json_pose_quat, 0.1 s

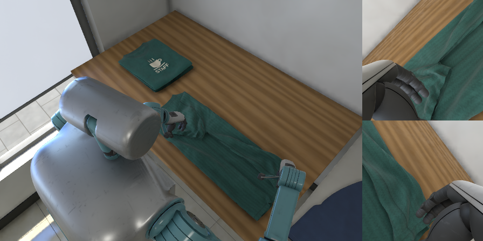R 520 -278 867, -5 -2 -100, 94 34 -5, 41, tips 15 19 124, 22 74 126, 4 75 126. L 387 153 888, -7 0 -100, -100 0 7, 40, tips 15 -19 124, 21 -74 125, 4 -74 125. Base. Camera -30 -389 1888, 38 46 -80, 72 -69 -6
{"right": {"position": [0.520, -0.278, 0.867], "rotation": [0.014, -0.575, -0.818, 0.023], "gripper": 0.041, "thumb": [0.015, 0.019, 0.124], "index": [0.022, 0.074, 0.126], "middle": [0.004, 0.075, 0.126]}, "left": {"position": [0.387, 0.153, 0.888], "rotation": [0.023, 0.706, -0.708, -0.023], "gripper": 0.040, "thumb": [0.015, -0.019, 0.124], "index": [0.021, -0.074, 0.125], "middle": [0.004, -0.074, 0.125]}, "base": [0.000, 0.000, 0.000]}

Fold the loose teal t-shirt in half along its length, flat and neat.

{"right": {"gripper": 0.040, "index": [0.022, 0.074, 0.127]}, "left": {"position": [0.402, 0.131, 0.896], "rotation": [0.011, 0.706, -0.708, -0.009], "thumb": [0.015, -0.020, 0.124]}}
